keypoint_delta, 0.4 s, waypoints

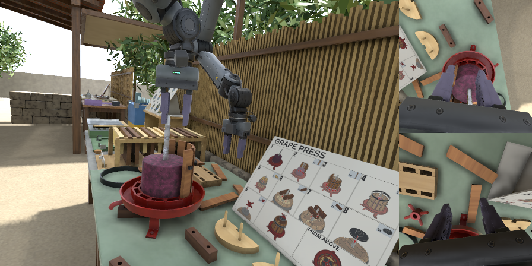R 149 215 842, 0 100 1, 74 0 -67, 52. L -53 70 548, 0 100 0, -100 0 5, 40. Base. Camera 396, 2 18 98, 100 -9 0

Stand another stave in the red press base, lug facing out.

R545568530482501454519499545 L500500500 B500500500
